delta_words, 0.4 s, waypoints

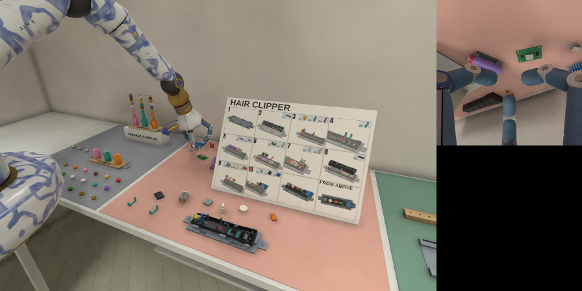R -74 390 808, 30 94 15, 4 -17 98, 33, tips 0 -25 133, 21 12 133, -21 12 132. Base. Camera 467, -1 44 90, 100 2 0

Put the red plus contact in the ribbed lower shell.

R right 43 down 22 away 138 tipaway 5 ccw 20 tipright 6 open 1t500500500i500500500m500500499 B500500500
